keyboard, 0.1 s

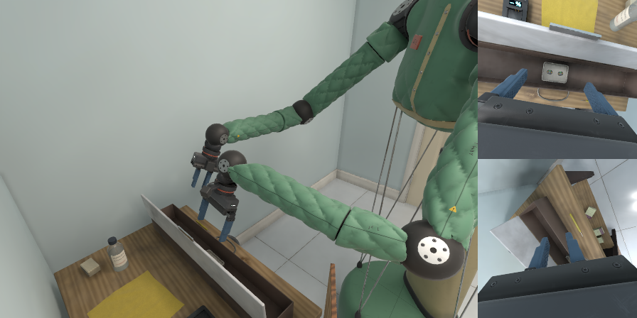R -188 562 902, -41 88 -24, 83 47 31, 32. L -117 565 661, -36 91 -21, -62 -7 78, 110. Camera 1487, -3 45 89, 100 6 0

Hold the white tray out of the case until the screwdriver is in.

R> a5 f10 s6 i1 q1 L> a5 f12 w3 q1 l1
